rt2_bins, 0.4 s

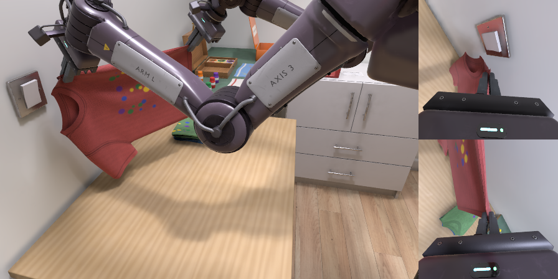R 693 41 373, 62 20 -76, 77 4 64, 4. L 675 431 374, 63 17 -76, 77 3 64, 4. Base. Camera -60 641 595, 64 -58 -51, -67 -74 -1

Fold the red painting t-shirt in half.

0 125 128 121 126 129 126 247 125 128 121 127 129 128 255 128 128 128
